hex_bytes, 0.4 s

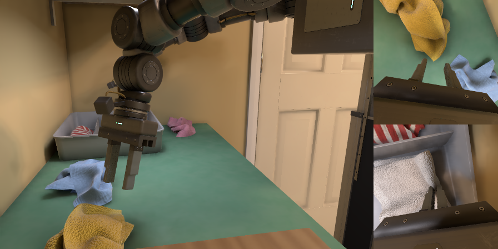R -259 251 1103, -30 94 15, -22 -22 95, 8. L -130 225 480, -17 95 -26, -82 0 57, 43. Base. Camera 301, 0 24 97, 100 0 0

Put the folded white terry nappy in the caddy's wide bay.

7D28E68AE89D810822F3F8008008008008008009B5800800800
